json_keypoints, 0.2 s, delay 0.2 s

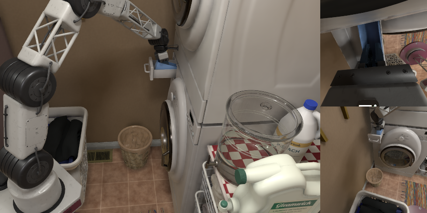R 946 65 944, 22 -20 -96, -68 -73 0, 12. Camera -153 -778 1767, 60 47 -64, 65 -76 5
{"arm": {"points": [919.5, 89.2, 1058.5, 956.5, 76.8, 943.9, 935.0, 53.7, 943.8]}}

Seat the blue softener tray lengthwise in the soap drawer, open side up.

{"arm": {"points": [891.7, 113.5, 1017.9, 949.5, 84.5, 915.4, 925.9, 59.0, 915.2]}}
